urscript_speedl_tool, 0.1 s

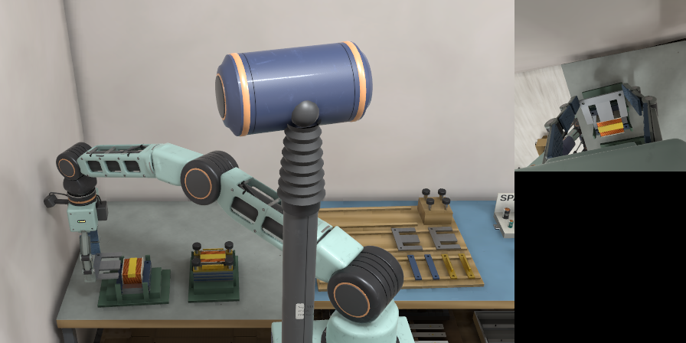R -403 1078 1363, 0 100 0, -8 0 100, 96. Base. Camera 1170, 0 52 85, 100 1 0

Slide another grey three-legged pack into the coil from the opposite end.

speedl(in_tool([0.000, 0.000, 0.000, 0.00, 0.00, 0.00]), a=5)
rq_move(96)
set_base([0.000, 0.000, 0.00])
